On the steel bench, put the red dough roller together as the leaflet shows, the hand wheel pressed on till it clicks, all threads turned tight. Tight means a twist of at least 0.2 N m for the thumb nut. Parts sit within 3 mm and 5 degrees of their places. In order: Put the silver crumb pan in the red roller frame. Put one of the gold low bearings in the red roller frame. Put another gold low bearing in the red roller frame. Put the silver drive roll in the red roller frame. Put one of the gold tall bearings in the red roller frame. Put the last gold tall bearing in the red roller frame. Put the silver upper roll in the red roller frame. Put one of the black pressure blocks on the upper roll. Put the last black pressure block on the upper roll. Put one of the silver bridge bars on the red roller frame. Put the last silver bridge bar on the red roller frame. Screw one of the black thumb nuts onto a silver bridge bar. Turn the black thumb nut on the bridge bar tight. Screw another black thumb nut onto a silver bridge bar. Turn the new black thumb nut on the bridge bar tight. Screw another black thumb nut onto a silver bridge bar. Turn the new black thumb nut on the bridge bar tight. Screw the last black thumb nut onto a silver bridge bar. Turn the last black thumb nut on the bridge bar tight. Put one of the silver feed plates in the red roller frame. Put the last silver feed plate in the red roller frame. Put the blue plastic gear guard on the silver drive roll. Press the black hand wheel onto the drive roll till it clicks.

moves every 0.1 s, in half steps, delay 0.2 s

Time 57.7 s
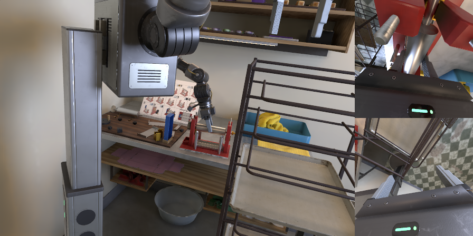C518 R570495410500600500545500411110e525428363 L561622577533594491525500597043e489532611

hold
hold
L498494498
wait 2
L498494500
hold
L498496500
L500508500500500502500
L500520502500502502500
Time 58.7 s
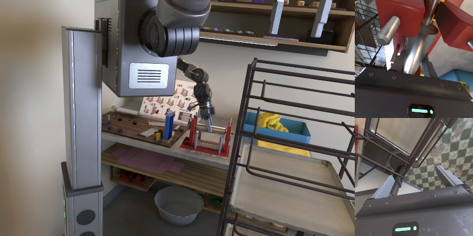C518 R570495410500600500545500411110e525428363 L561622577534594491525500597043e488532611

L500522500
L498518500
L498514498
L498514500
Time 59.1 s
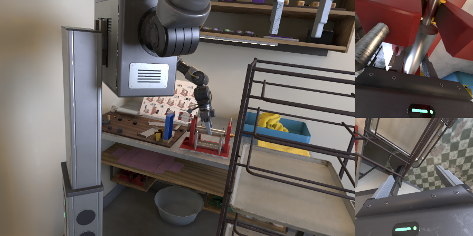C518 R570495410500600500545500411110e525428363 L561627577532594491526500597043e489534610

L498508500
hold
hold
hold
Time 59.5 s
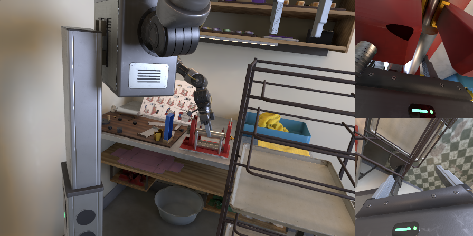C518 R570495410500600500545500411110e525428363 L561630578533594491526500597043e489536609

L500498498500500500511
hold
hold
hold
L498488500
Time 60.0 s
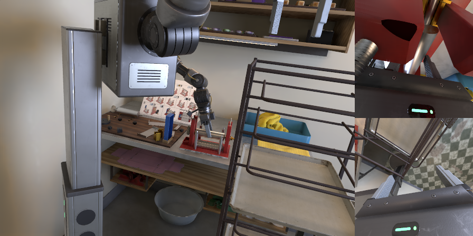C518 R570495409500600500545500411110e525428363 L561629577533594491526500597054e489536609

L498462502
L496430502502508502500e498452520
L490404501504524504500e502430524
L478390504505540506487e497418528
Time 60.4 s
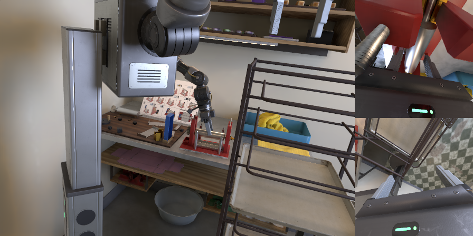C518 R570495410500600500545500411110e525428363 L561620578532594491529499596054e489532611

L459390510505548508500e481418532
L437404518503552508500e461428536
L416420524503554508500e445438538
L400440530501554506500e427450539
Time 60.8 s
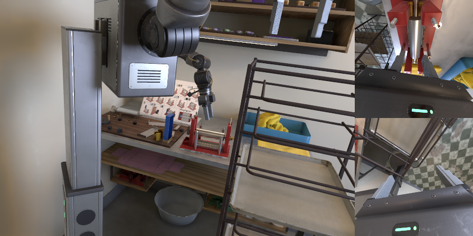C518 R570496409500600500545500411110e525428363 L552599580524596485558498581041e485516618

L389458535501554506500e413458539
L383478538498554504500
L381494536498554504500
L381506536496554502500
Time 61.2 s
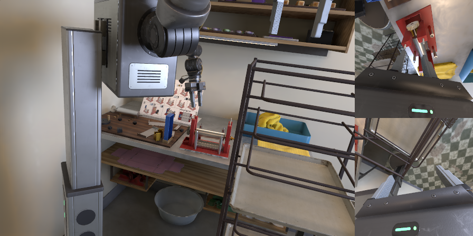C518 R570495409500600500545500411110e524428364 L533592586516596479581499559041e469508625

L381520536496556502500
L385532535494554501500
L391544535492554501500
L403558532492552499500e444512501
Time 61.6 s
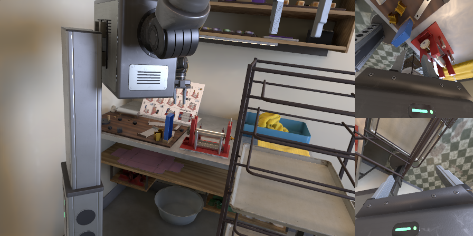C518 R570495409500600500545500411110e524428364 L510595592506596472597501525041e451508628

L422572524492548499500e472518499
L449586515494538499500e498528496
L475600507e520542494
L494596503500508500500
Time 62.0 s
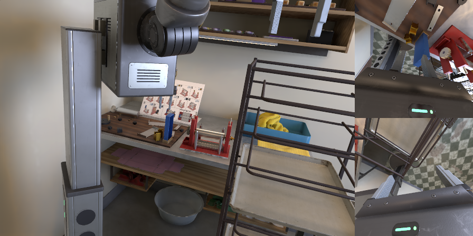C518 R570495409500600500545500411110e525428363 L493611597497594466600500491041e444512628

L500586500
L500566500
L500544500
L500524500
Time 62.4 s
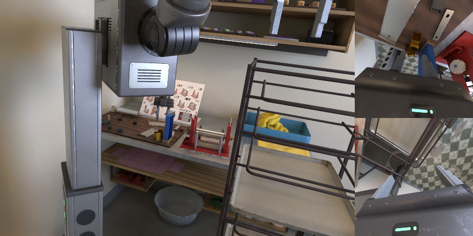C518 R570495409500600500545500411110e525428363 L493626597496594466599501489041e449521627

L500510500
hold
hold
hold
